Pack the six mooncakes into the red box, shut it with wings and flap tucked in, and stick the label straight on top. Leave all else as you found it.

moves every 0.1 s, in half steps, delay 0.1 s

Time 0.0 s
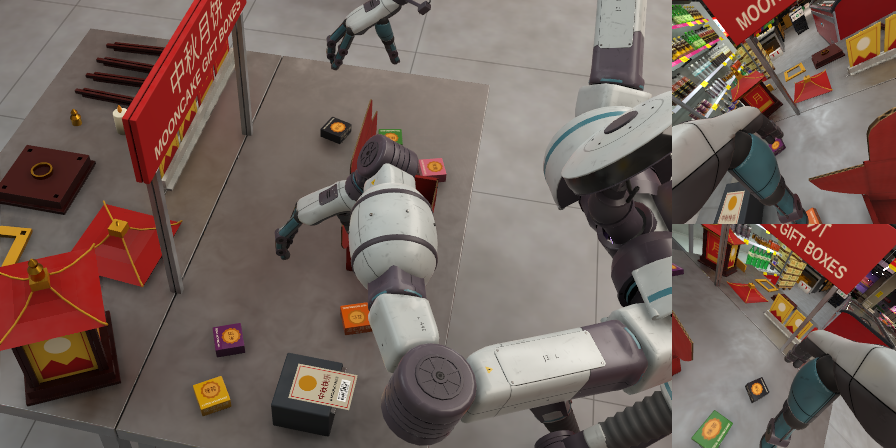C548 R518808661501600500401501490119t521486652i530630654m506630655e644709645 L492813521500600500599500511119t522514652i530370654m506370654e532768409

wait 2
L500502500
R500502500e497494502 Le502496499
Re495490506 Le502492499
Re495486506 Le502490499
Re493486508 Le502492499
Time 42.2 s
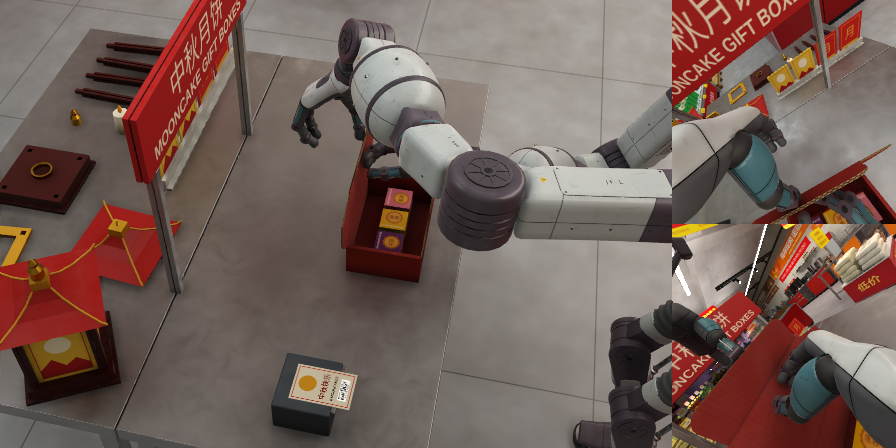C548 R519810572404517478478500598023t522536653i530577654m506581654e666848611 L501791577524597494595475479073t521487653i530393654m506393655e552726466

Ri500505502 L535516494t500508500
Ri500507502 L534520495500500500500t501510500
R494500499500500500500i500509502 L531526494t501512500
R494502499i500510502 L529528496t501513500
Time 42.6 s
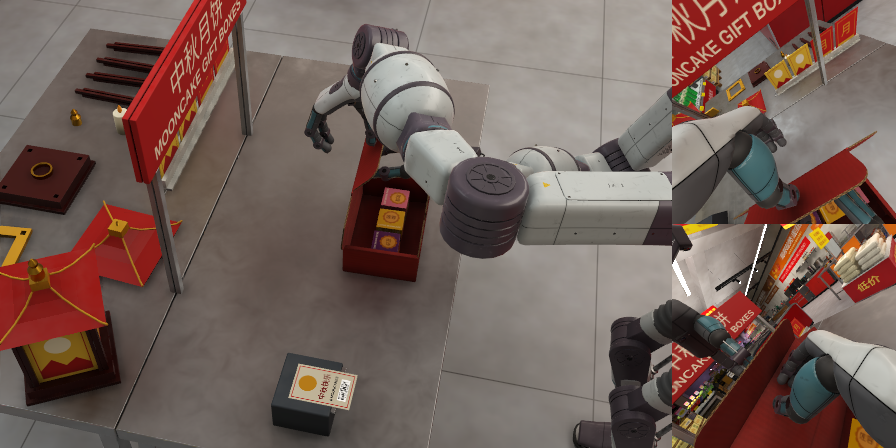C548 R520810572404517479478500598022t522536653i529575653m506581654e666848611 L507794575525597495595475479071t520485653i530393654m506393655e553726462

R496510501i500511502 L525532496t501514499
R497518502 L520534497
R498528501i501510502e508502507 L513532498
R500532500i501508502 L509530498t501504500
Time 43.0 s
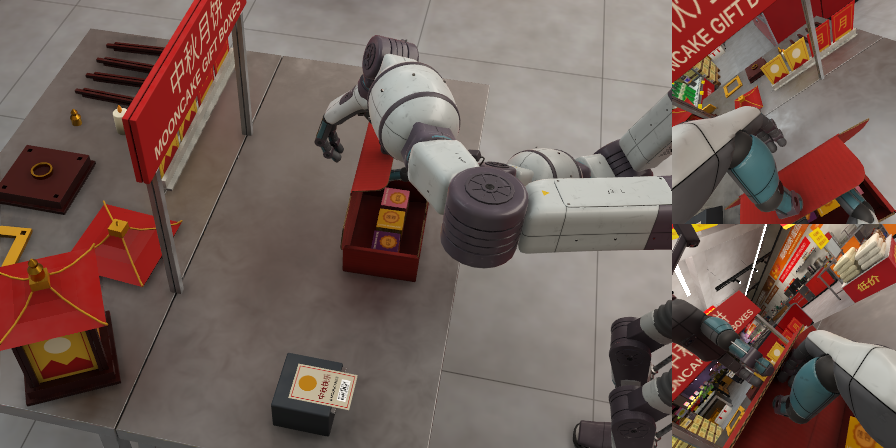C548 R520813572404517479478500598024t522536653i530580654m506581654e667848611 L512800574525597495594474479083t521496653i530393654m506393655e553729460

R509536498 L504530499t501501500
R519536496 L503530500t501499501e500506500
R535536494i500502501 L500528500t500496501
R550530490i499495499e548508504 L498526501t500494501
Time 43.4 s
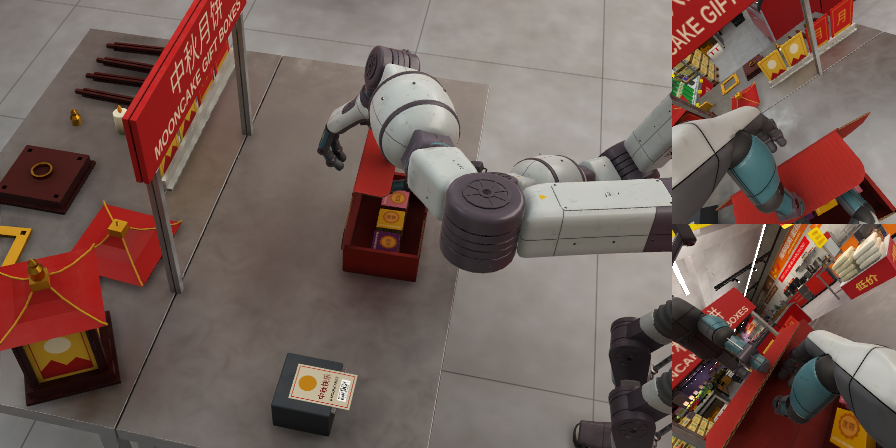C548 R523820571404517479478500598028t522536653i530587656m506581654e671849611 L513805574526597495594474479087t522500653i530393654m506393655e553732460

R566522485i499493498e559508506 L497526502t500492501
R575512484e563504508 L494522502t500491501
R572500496502496499500e562496526 L496508501t500491500
R559494519504490495500i500499500e552484556 L497492500t501491500
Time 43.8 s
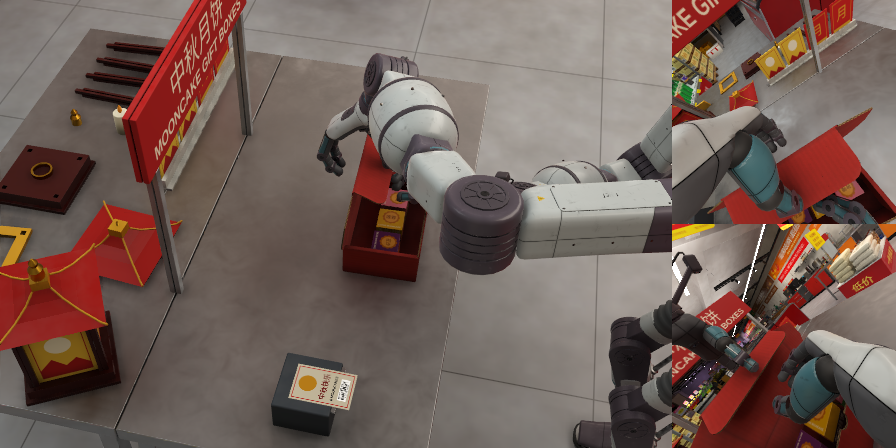C548 R538824568404518478478500598025t522536653i530581654m506581654e683851612 L512809574526597495594474479082t521495653i530393654m506393655e553734461

R535486554509480488500e535462604 L498466501
R512480583512472483500e519436646 L496444501t500499500i500503500m500502500
R501474594514470482500e511414662 L487434500502498503500t499502500i500506500m500505500
R501472594514470482500e520416637 L481438494507498502500t499503500i500509500m500509500
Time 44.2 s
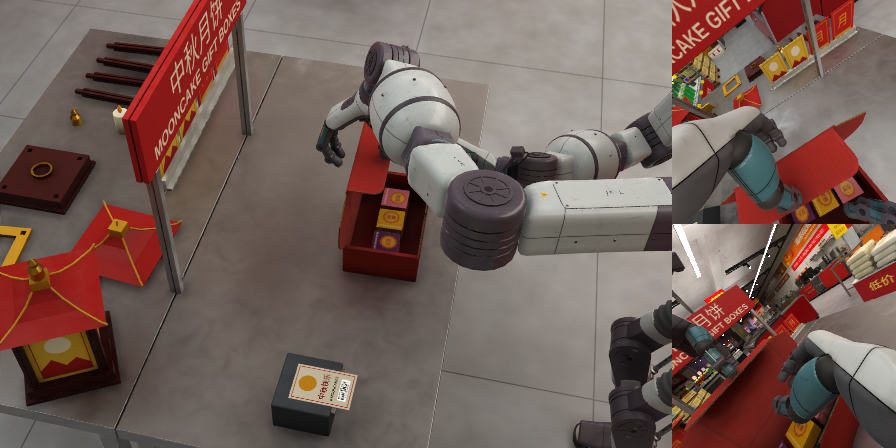C548 R544821580410528466463496593024t522535653i530580654m506581654e691843632 L512801574525597495595475479076t522490653i530394654m506394655e553730460

R501466592514470482500e530422610 L481438472517494502500i500510500m500510500
R501462589513468480500e530422597 L489444446525490504500i500511500m500511500
R500454587514468482500e522414596 L492456426532486506500i500511500m500511500
R499454586514468482500e513404595 L491478417535486506500i500511500m500511500
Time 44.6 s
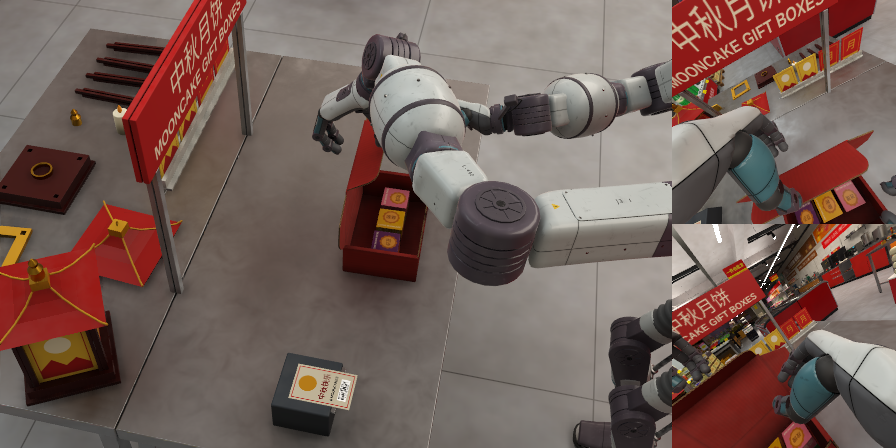C548 R545815599425543450442494581024t522536653i530580654m506581654e696826657 L509788568522597509596480482066t521493653i530407654m506406655e555726449

R484460579514468482500e491382602 L487500412535486506500i500511500m500511500
R465466571514470482500e464366599 L483510410536486508500t500495500i499500500m500500499
R443476557514470479500e439402565 L482518409538486507500t500490500i500501499m500500499
R423482545514470479500e418456524 L482524409536486505500t500497500i500502500m500503500
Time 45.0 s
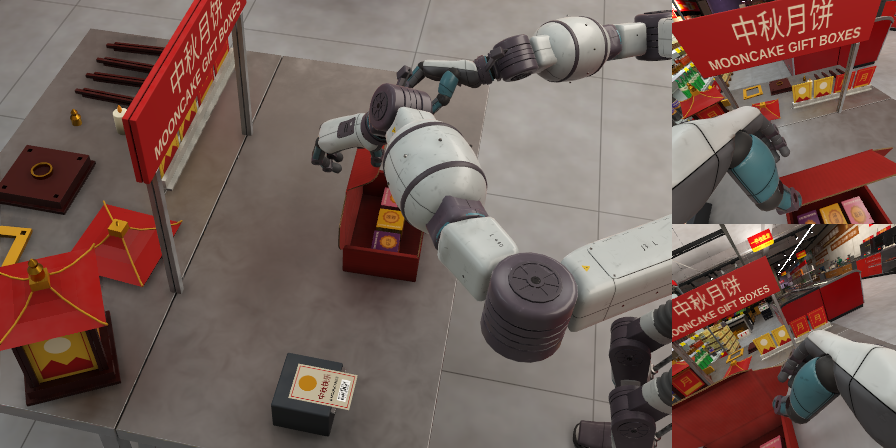C548 R541807615444557440425494566024t522536653i530580654m506581654e695802678 L505787550513592536599491488055t521490653i530416654m506415654e564733422

R417486529512472483500e408476507 L482532416536484505500t500497500m500504500
R421488524511474484500e408472504 L483546428535486506500t500495500m500504501
R440494520509480488500e426476501 L487558440532486506500t500491500i500502500m500502500
R461494514507486492500 L489560451532488506500t500489500
